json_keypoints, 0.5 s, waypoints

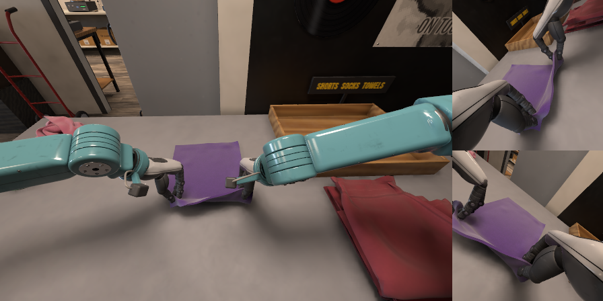R 458 -47 878, -12 13 -98, 99 10 -11, 0, tips 15 36 125, 21 48 125, 5 49 127. L 447 133 879, -18 -7 -98, -85 51 12, 2, tips 14 -36 125, 21 -52 126, 4 -53 125. Base. Head 0 43. Camera 188 0 1279, 73 0 -68, 0 -100 0
{"right": {"points": [472.8, -62.6, 996.6, 448.6, -48.2, 879.5, 468.4, -46.3, 877.4], "thumb": [15.1, 35.6, 124.9], "index": [21.2, 48.5, 125.0], "middle": [4.5, 49.4, 126.7]}, "left": {"points": [468.8, 141.4, 996.3, 437.7, 138.5, 879.9, 456.4, 127.3, 877.3], "thumb": [13.9, -35.6, 124.9], "index": [21.0, -52.1, 125.7], "middle": [4.2, -53.2, 125.3]}, "base": [0.0, 0.0, 0.000], "head": [0.000, 0.749]}

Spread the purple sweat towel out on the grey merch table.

{"right": {"points": [526.8, -51.1, 988.0, 468.6, -40.2, 883.2, 486.8, -38.4, 875.2], "thumb": [19.1, 69.7, 108.4], "index": [18.2, 27.3, 113.4], "middle": [4.7, 35.7, 118.7]}, "left": {"points": [511.1, 152.2, 985.9, 449.3, 145.4, 882.8, 465.5, 136.2, 875.6], "thumb": [19.4, -70.8, 107.9], "index": [18.9, -29.0, 113.9], "middle": [4.9, -42.7, 119.6]}, "base": [0.1, -0.3, 0.000], "head": [-0.003, 0.749]}
